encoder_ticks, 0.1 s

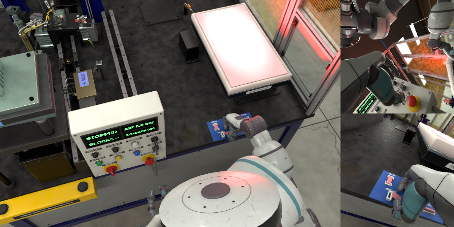R joints -14 19 38 128 32 -76 20, 374 -533 11, 6 16 -98, 85 -53 -3, 14, tips 24 34 133, 26 82 135, 9 54 93. L joints -12 29 -27 128 -24 43 -7, 335 -37 181, 78 -60 14, 48 44 -76, 50, tips 21 -23 153, 30 -93 154, 6 -93 154. Torso joints 539. Base. Camera -23 203 1413, 41 -36 -84, -68 -74 -1
1892,2270,2476,3502,2407,1189,2274,14,24,34,133,26,82,135,9,54,93,1908,2373,1739,3500,1772,2532,1972,50,21,-23,153,30,-93,154,6,-93,154,539,0,0,2048

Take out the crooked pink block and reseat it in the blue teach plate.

1892,2269,2475,3498,2406,1193,2272,13,24,34,133,26,82,135,9,54,93,1908,2374,1739,3500,1772,2532,1972,50,21,-22,153,30,-93,155,6,-93,154,539,0,0,2048
